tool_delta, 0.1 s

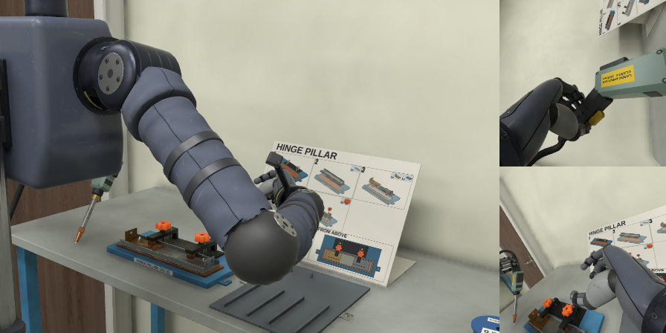R 14 316 1136, -72 34 60, 51 -34 79, 30, tips 15 16 124, 15 77 125, 6 44 74, -10 40 66, -22 39 59. L -408 296 1516, 40 34 85, -86 47 21, 31, tips 10 -24 124, 21 -70 125, 4 -69 126, -13 -68 122, -28 -88 110. Base. Camera 535, 1 23 97, 100 -3 0

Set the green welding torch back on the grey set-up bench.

R502500499500500500499t500500500i500500500m500500500r500500500l500500500 L518502533492509506484t505470490i499517495m500509497r500506498l500499500 B500500500
